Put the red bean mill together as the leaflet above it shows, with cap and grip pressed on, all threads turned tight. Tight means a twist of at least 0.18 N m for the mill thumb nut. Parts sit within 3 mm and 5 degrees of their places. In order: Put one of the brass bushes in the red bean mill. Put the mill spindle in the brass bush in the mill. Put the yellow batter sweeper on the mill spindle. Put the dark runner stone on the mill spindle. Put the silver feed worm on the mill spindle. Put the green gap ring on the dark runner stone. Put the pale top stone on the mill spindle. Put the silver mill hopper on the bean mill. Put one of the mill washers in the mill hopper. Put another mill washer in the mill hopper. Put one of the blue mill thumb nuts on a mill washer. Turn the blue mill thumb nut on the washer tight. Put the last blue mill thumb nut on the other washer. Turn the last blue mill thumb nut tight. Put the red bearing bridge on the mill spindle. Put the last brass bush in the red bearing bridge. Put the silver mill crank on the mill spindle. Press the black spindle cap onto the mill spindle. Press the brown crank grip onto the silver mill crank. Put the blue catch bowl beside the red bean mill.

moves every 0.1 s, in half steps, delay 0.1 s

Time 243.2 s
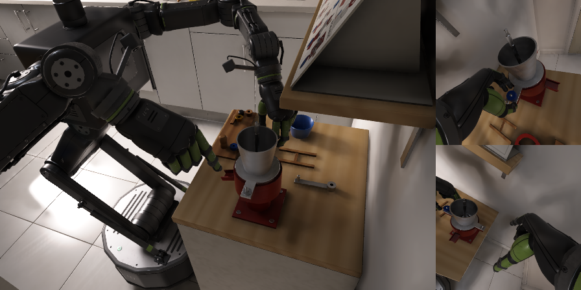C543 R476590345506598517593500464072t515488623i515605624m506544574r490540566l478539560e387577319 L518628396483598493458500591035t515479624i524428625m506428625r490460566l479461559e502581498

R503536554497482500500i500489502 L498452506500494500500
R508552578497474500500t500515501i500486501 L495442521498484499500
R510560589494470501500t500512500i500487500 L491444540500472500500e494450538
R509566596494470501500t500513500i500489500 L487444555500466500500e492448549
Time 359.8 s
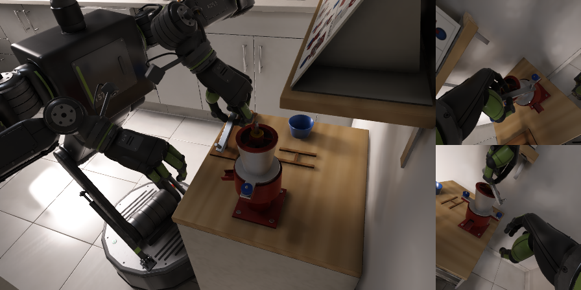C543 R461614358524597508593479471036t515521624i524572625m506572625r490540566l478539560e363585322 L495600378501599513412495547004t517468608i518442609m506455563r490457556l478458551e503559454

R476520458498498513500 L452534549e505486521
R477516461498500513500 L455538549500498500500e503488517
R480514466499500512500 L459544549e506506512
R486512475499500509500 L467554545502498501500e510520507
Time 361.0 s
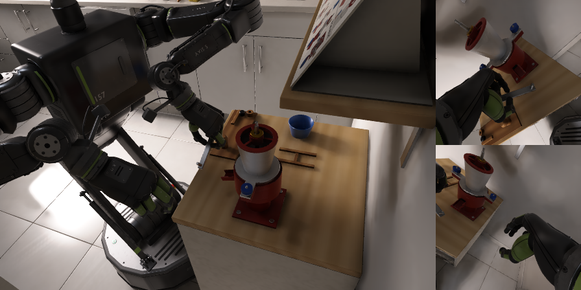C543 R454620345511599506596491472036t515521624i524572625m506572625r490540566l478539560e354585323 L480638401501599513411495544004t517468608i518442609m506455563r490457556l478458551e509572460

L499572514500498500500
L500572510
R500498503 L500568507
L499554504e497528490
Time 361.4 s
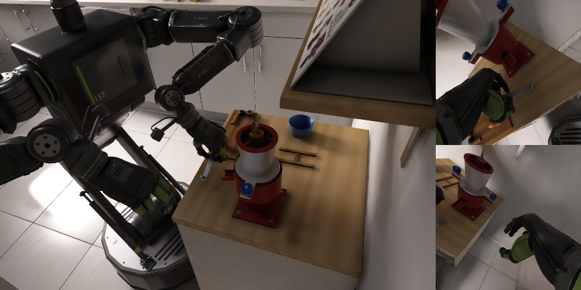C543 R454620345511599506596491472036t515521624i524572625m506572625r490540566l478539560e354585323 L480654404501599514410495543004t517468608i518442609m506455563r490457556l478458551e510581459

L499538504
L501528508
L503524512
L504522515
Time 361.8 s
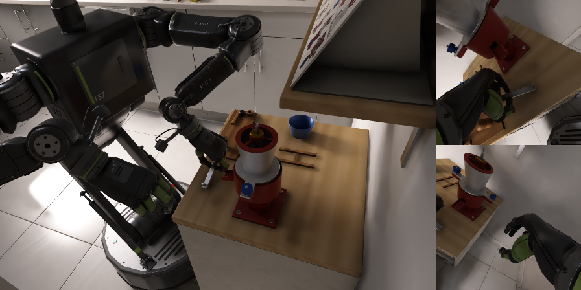C543 R454620345511599506596491472036t515521624i524572625m506572625r490540566l478539560e354585323 L480663405501599513410495543004t516468608i518442609m506455563r490457556l478458551e510587458

L504520515
L503520512
L503520510e501522508
L502520507e501524508
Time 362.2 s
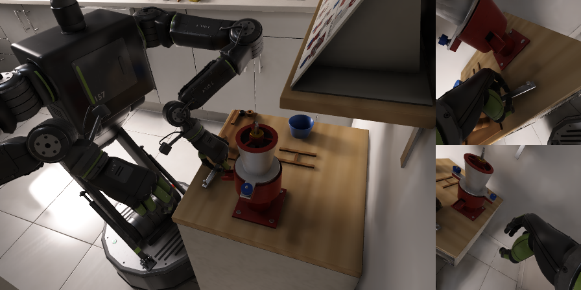C543 R454620345511599506596491472036t515521624i524572625m506572625r490540566l478539560e354585323 L480668407500599513410495543004t516468608i518442609m506455563r490457556l478458551e510590460

L502516507t501492494i502510495
L501510506t501497498i501504498
Lt500501500i500499500
Lt500504500i499497500
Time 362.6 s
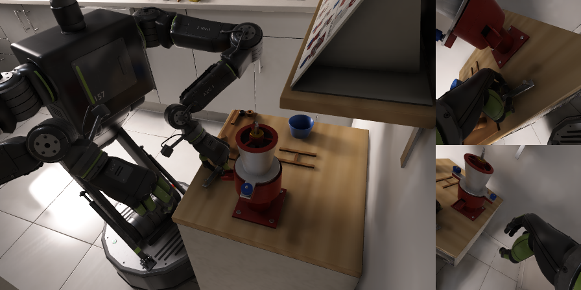C543 R454620345511599506596491472036t515521624i524572625m506572625r490540566l478539560e354585323 L481670408501599513410495543004t516468607i519442609m506455563r490457556l478458551e511594461

Lt500506501i499495500
Lt500509500i498489499m500501505r500502503l501502502
Lt501504500i499492499m500501506r500503504l500501503
Lt501501499i499496499m500500506r500502507l501502505
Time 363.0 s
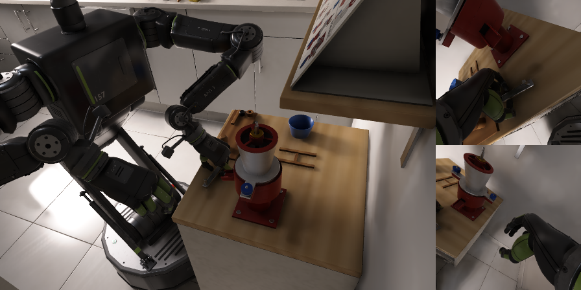C543 R454620345511599506596491472036t515521624i524572625m506572625r490540566l478539560e354585323 L481671408500599513410495543016t516475607i517433608m506456565r490458558l478459552e510594461

Lm500500506
Lm500500505r500501503l500500502
Lt501499500m500500504r500500502l500500502
Lm500500502r500500502
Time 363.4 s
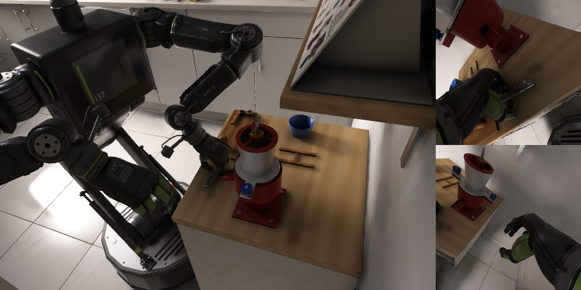C543 R454620345511599506596491472036t515521624i524572625m506572625r490540566l478539560e354585323 L481671408500599513410495543016t517475607i517432608m506456573r490460563l478460557e510594461

Lr500500502
Ri500500501 Ll500500502
Rt500497501i500505502m500496498 Lr500500501
Rt500487502i498516502m499483487 Ll501500501
Rt500475501i494524500m499476471
Rt500473499i493525498m500478457
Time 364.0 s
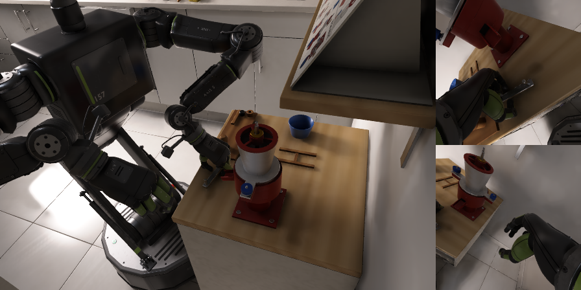C543 R454620345511599506596491472040t515517625i523579627m506565621r490540566l478539560e354585323 L481671408500599513410495543015t517474607i517432608m506456574r490460566l478461559e510594461

Rt500479497i494518497m501488468
Rm501497484
Rm501499494
Rm500500495
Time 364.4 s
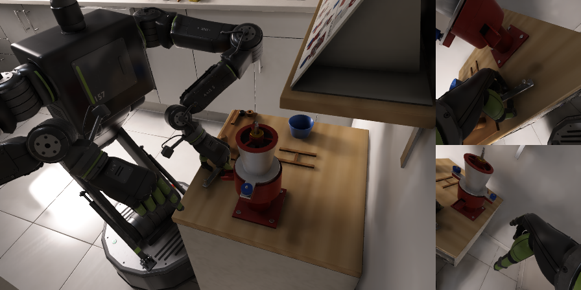C543 R454620345511599506596491472070t515489623i516605624m506543579r490540566l478539560e354585323 L481671408500599513410495543015t517474607i517432608m506456574r490460566l479461559e510594461

hold
hold
hold
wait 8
R506510522500502500500t500507501i499497501 L499472502
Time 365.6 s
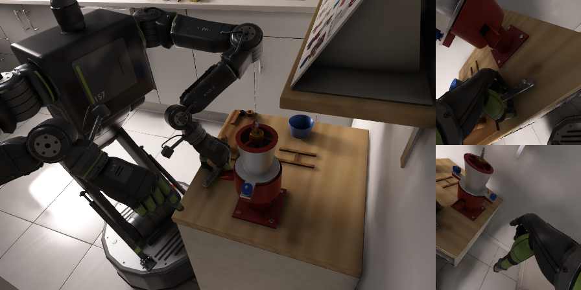C543 R454620345511599506596491472071t515487623i515605624m506543574r490540566l478539560e354585323 L481671408500599513410495543015t517474607i517432608m506456574r490460566l479461559e510594461

R511524543499504502500t500516501i499488501 L502444504499498502500
R517538565498506503500t500516499i500488501 L513424512493498502500
R522544575496508502500t500513494i500488497 L523416522488498503500e518448560
R523548581497508500500t500512486i500489489 L530408530486498502500e517440575
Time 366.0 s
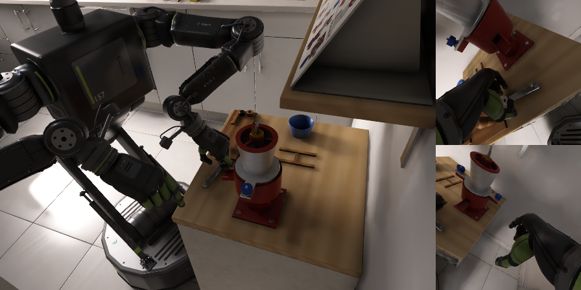C543 R456625352510599505595492469052t515502624i515593626m506543574r490540566l478539560e360587322 L482662408500599511410495543015t517474607i517432608m506456574r490460566l479461559e512589465

R523548581499508502500t501510485i501488483 L532406534488496503500e511442583
R521550580498510503500t501511489i501490486e596524508 L535406533489496505500
R521550580498510503500t502512495i502491493 L535406533490498503500
R523548581499508502500t501509498i501490498 L536404532489498502500
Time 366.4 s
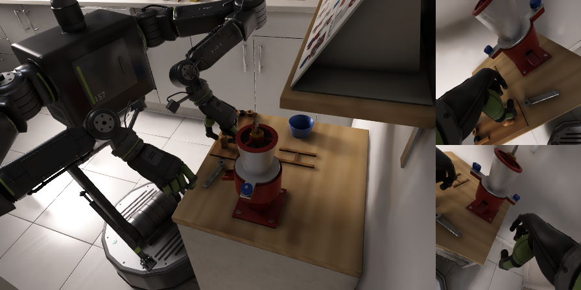C543 R461636369508600503593493463029t516516609i516578609m506543574r490540566l478539560e379592323 L489642414497600502409496541015t517474607i517432608m506456574r490460566l479461559e515577483

R520550581499508502500t501503499i501495500 L535406533490496503500
R521550580498508503500i500496500 L536406532490496503500
R522550578498508503500t500499500 L535406530492496501500
R527550574498508503500t500501500 L535406530492496501500e478476568
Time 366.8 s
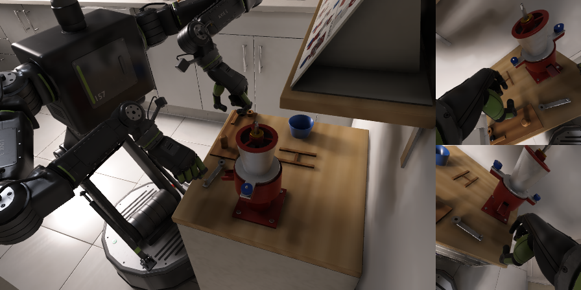C543 R466647386507600501590495457018t517524606i517570608m506543574r490540566l478539560e400601330 L497622421495600494408498539015t517474607i517432608m506456574r490460566l479461559e513569502

R534550572498510503500i501497499 L534404532492498501500e474478566
R543550563498510503500t500504499i501495498m500500498r500500498l501501498 L532406531492498501500
R547546554499508502500t500501500i500501500m500501500r500500501l501500500 L533410529492496501500
R540536537497506500500t500501500i499502501m500500501r500500501 L526428522494498501500
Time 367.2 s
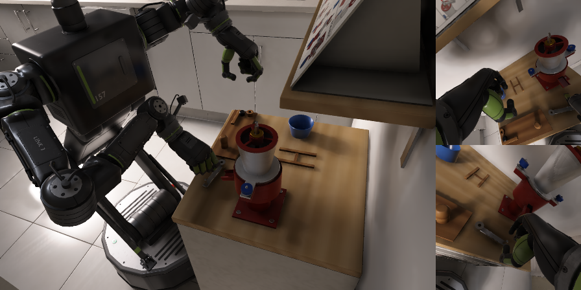C543 R473659401504600499587497451014t517525606i518566607m506543574r490540565l479539559e418610344 L505602428494599488407499537015t517474607i517432608m506456574r490460566l479461559e508565516

R531524522m500500501l500500501 L517448515496498502500
R517512510500502500500 L507472508497498500500
L500488503
hold
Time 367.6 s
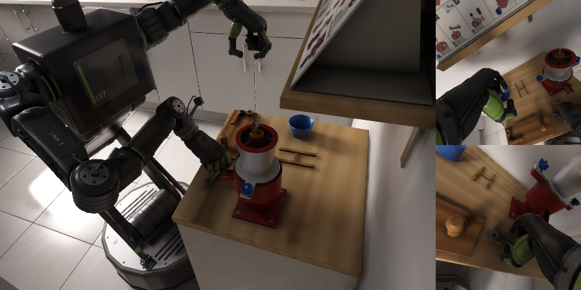C543 R481665407503600498586497448014t517526606i517568608m506543574r490540566l479539560e424613351 L509591431493598484407500536015t517474607i517432608m506456574r490460566l479461559e505565520

hold
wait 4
L497496498
R497498498 L495496496
L495498496
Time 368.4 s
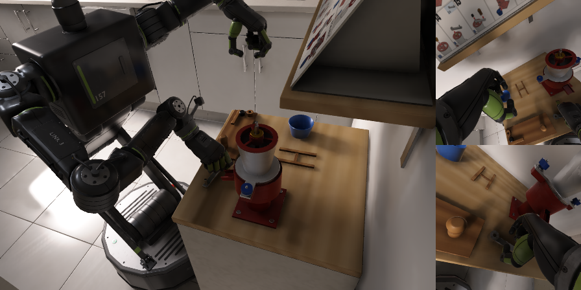C543 R481665407503600498586497448014t517526606i517568608m506543574r490540566l479539560e424613351 L509591431494598484407500536015t517474607i517432608m506456574r490460566l479461559e505565520

hold
hold
hold
R496514495
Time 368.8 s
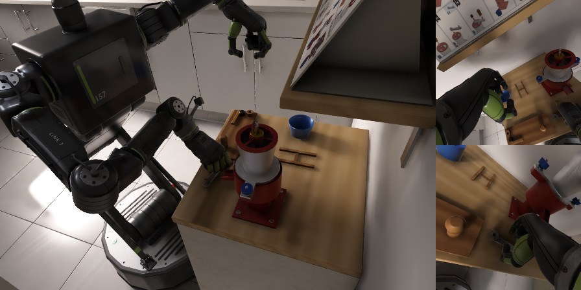C543 R481665406503600498586497448014t517526606i517568608m506543574r490540566l479539560e424613351 L509591431494598484407500536015t517474607i517432608m506456574r490460566l479461559e505564520

R491530491
R493536492
R495530496
R497518500
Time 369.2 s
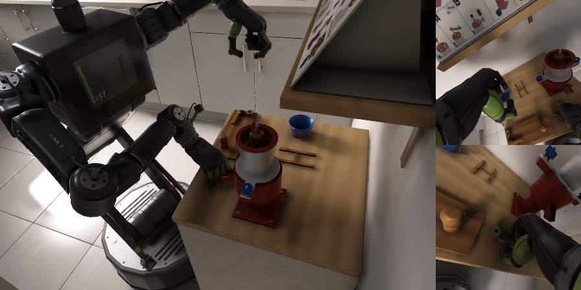C543 R480671405503600498586497448014t517526606i517568608m506543574r490540566l479539560e423615351 L509591431494598484407500536015t517474607i517432608m506456574r490460566l479461559e505564520

hold
R498502499t501505501i501495500
hold
Ri501495500
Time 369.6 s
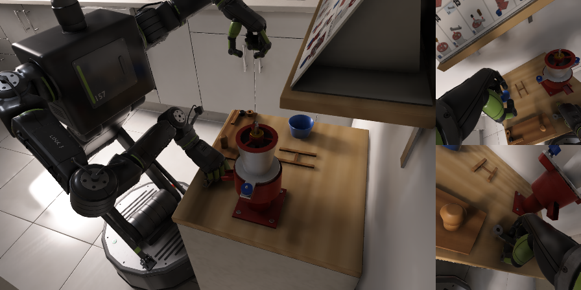C543 R480672405503600499586497448011t517528606i518566608m506543574r490540566l479539560e422616351 L509591431494598484407500536015t517474607i517432608m506456574r490460566l479461559e505564520

Ri500495500
Ri500495500
Rt500497500i500495500
Ri501495500
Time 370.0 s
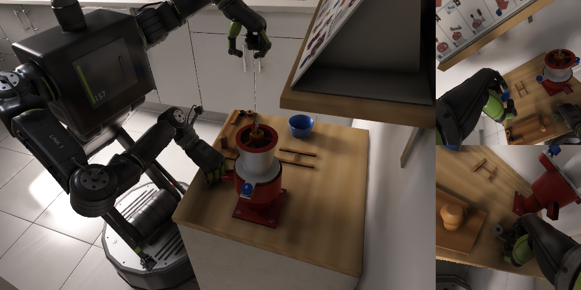C543 R480672405503600499586497448006t517530606i518560608m506543574r490540566l479539560e422616351 L509591431494598484407500536015t517474607i517432608m506456574r490460566l479461559e505564520

Rt500501499i500499499
Rt500505499i500498498m500500498r500500498l500500498
Rt501508498i501496497m500500497r500500497
Ri501494497m500500497r500500497l501500497
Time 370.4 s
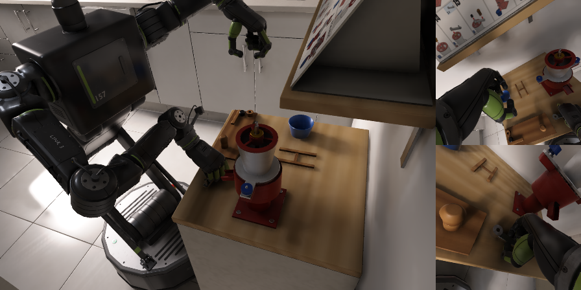C543 R480672405503600499586497448005t517531605i518559607m506543573r490540565l479539559e422616351 L509591431494598484407500536015t517474607i517432608m506456574r490460566l479461559e505564520

Ri501493497m500500497r500500497
Rt500505498m500500497r500500497l501501497
Rm500500497r500500497
Rm500500497r500500497l500500498
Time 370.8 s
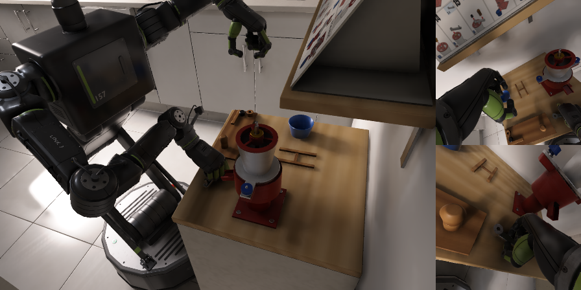C543 R480672405503600499586497448004t518533606i518560608m506543569r490540561l479540555e422616351 L509591431494598484407500536015t517474607i517432608m506456574r490460566l479461559e505564520

R497500500m500500497r500500497l500500498
R497488500
R497472500m500500497r500501498l500501498
R498454499
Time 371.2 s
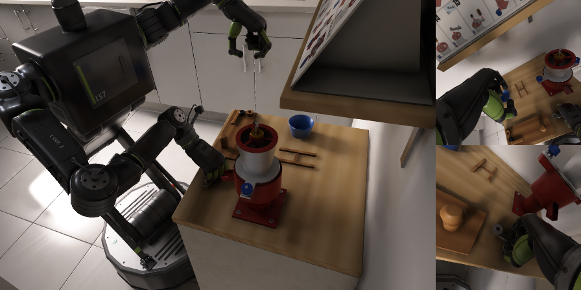C543 R480671405503600498586497448004t518533606i518559608m506543566r491540558l479540553e422616351 L509591431494598484407500536015t517474607i517432608m506456574r490460566l479461559e505564520

R498440496
R500418490500496500500i502492496m500501499r499501499l500501499e502466487
R502398487500494500500
R504390478500494500500e502424474
